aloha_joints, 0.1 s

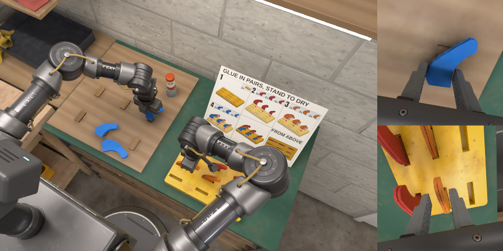R joints 105 25 -116 117 -66 4 87, 457 -180 112, -1 0 -100, -100 -5 1, 28. L joints 95 8 -118 77 -65 10 -17, 580 108 50, 0 0 -100, 5 -100 0, 38. Torso joints 775. Base. Camera 160 -327 1116, 38 22 -90, 51 -86 1
[1.654, 0.134, -2.054, 1.339, -1.127, 0.183, -0.297, 0.35, 1.832, 0.435, -2.023, 2.049, -1.159, 0.063, 1.526, 0.25, 0.775, 0.000, 0.000, 0.000]

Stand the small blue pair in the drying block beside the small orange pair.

[1.707, 0.153, -2.029, 1.439, -1.133, 0.141, -0.276, 0.30, 1.881, 0.436, -1.993, 1.987, -1.166, 0.204, 1.528, 0.25, 0.774, 0.000, 0.000, 0.000]
